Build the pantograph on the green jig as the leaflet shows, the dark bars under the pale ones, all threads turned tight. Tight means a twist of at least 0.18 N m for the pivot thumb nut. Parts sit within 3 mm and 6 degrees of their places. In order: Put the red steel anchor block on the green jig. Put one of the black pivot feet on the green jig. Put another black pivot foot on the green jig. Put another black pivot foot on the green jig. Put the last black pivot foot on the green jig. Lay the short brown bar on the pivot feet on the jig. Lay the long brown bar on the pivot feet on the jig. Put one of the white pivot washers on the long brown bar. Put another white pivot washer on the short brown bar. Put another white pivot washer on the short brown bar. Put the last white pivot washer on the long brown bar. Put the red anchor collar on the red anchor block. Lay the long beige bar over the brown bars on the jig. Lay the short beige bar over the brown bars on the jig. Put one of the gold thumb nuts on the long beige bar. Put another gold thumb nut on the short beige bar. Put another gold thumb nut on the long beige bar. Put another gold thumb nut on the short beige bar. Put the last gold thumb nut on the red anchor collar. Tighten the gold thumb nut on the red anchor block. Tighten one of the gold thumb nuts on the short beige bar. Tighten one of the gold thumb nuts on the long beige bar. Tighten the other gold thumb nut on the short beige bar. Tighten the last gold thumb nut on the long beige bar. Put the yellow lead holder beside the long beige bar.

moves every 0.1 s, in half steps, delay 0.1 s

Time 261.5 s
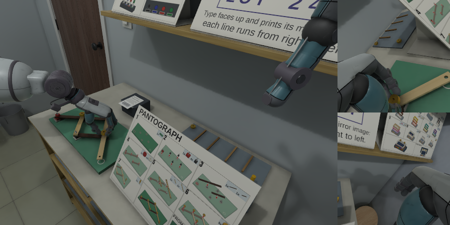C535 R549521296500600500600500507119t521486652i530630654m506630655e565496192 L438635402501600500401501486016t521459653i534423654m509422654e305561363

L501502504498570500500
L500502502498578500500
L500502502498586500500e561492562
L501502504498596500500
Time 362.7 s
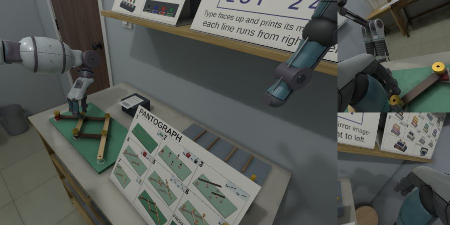C535 R549521296500600500600500507119t521486652i530630654m506630655e565496192 L403635435500600500508500600020t521463653i534423655m509422654e334549389

L498498499501394496500t501503500i500496500m500496500
L496498499501396498500m500497500
L498498499501398498500i500498500e426486435
L500498498501396496500t500501500i500499500m500499500
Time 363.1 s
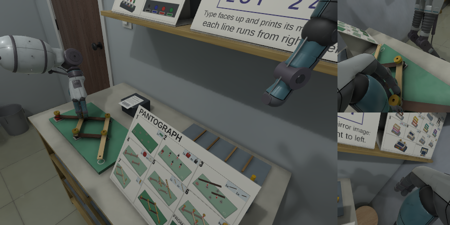C535 R549521296500600500600500507119t521486652i530630654m506630655e565496192 L402635435499600501439499579025t522465653i534419655m509419654e321547380

L500500498501396496500t499500500
L500498498501396496500e433468425
L499498496501404496500t499500500
L500498498503416497500
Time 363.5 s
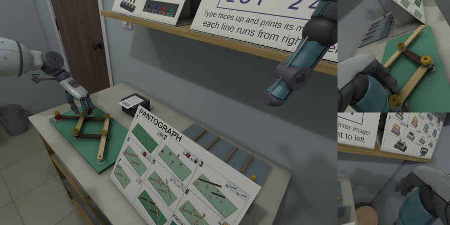C535 R549521296500600500600500507119t521486652i530630654m506630655e565496192 L402635435499600499402499518027t522466653i534418655m509418654e308542367

L500500498503426497500
L501498498503446497500e488456476
L501498498501474498500
hold
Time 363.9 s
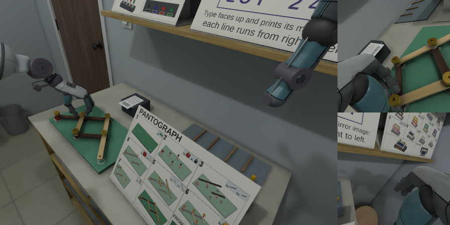C535 R549521296500600499600500507119t521486652i530630654m506630655e565496192 L402635435500600499406500466027t521466653i534418655m509418654e303532359

hold
hold
Lt500496500i500504500m500503500
Lt500495500i500505500m500505500
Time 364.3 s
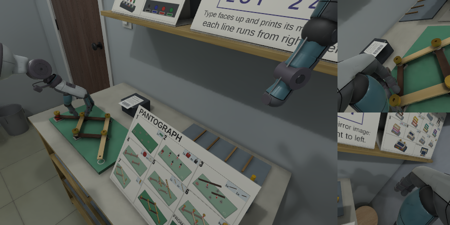C535 R549521296500600499600500507119t521486652i530630654m506630655e565496192 L402635435500600500407500464027t521466653i534418655m509418654e303532359

Li500505500
Lt500500499i500501500m500499500
Lt501496499i499502499m500501499
Lt501491497i499504498m500504498
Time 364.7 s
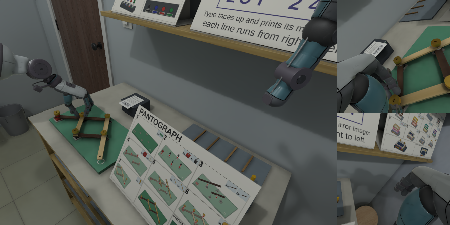C535 R549521296500600500600500507119t521486652i530630654m506630655e565496192 L402635435501600500407500464020t521462653i534423655m509421655e303532359

Lt501491498
Lt500494499i500503499m500503499
L500500500500516500500t500494499
L500500500500544500500
